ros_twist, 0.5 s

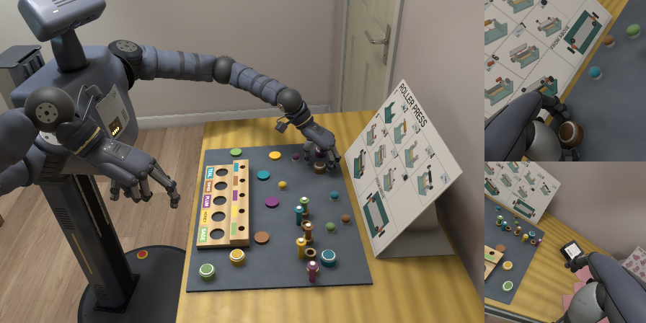R 358 -369 340, 0 0 -100, 100 0 0, 96, tips 15 -12 123, 23 106 124, 6 106 125, -10 40 66, -21 39 59. L 670 133 34, 0 0 -100, -95 32 0, 47, tips 15 -16 124, 24 -78 125, 6 -78 125, -10 -40 66, -22 -39 60. Base. Camera 679 -892 848, -19 77 -61, 98 17 -9

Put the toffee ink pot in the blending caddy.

right_twist: {linear: {x: 0.015, y: 0.006, z: -0.010}, angular: {x: 0.00, y: 0.00, z: 0.00}}
right_gripper: {position: 0.078}
right_thumb: {thumb_x: 0.000, thumb_y: 0.024, thumb_z: 0.002}
right_index: {index_x: 0.003, index_y: -0.031, index_z: 0.003}
right_middle: {middle_x: 0.000, middle_y: -0.024, middle_z: 0.000}
right_ring: {ring_x: 0.000, ring_y: 0.000, ring_z: 0.000}
right_little: {little_x: 0.000, little_y: 0.000, little_z: 0.000}
left_twist: {linear: {x: 0.000, y: 0.000, z: 0.000}, angular: {x: 0.00, y: 0.00, z: 0.00}}
left_gripper: {position: 0.023}
left_thumb: {thumb_x: 0.000, thumb_y: -0.024, thumb_z: 0.000}
left_index: {index_x: 0.000, index_y: 0.024, index_z: 0.000}
left_middle: {middle_x: 0.000, middle_y: 0.024, middle_z: 0.000}
left_ring: {ring_x: 0.000, ring_y: 0.000, ring_z: 0.000}
left_little: {little_x: 0.000, little_y: 0.000, little_z: 0.000}
cmd_vel: {linear: {x: 0.000, y: 0.000}, angular: {z: 0.000}}
